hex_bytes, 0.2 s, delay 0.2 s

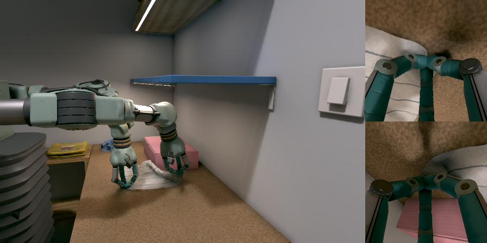R -10 331 812, 23 93 28, -84 4 54, 0, tips 0 -8 144, 6 0 141, -9 4 143. L -206 373 778, 3 100 4, -52 5 -85, 0, tips 0 7 143, 5 -2 142, -5 -2 142. Base. Camera 385, 0 17 99, 100 -1 0

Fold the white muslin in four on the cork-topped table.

81584F7D37F2817804ED98008008008008008008008008007D782D780800800800EAC800800800800800800800800800800800800
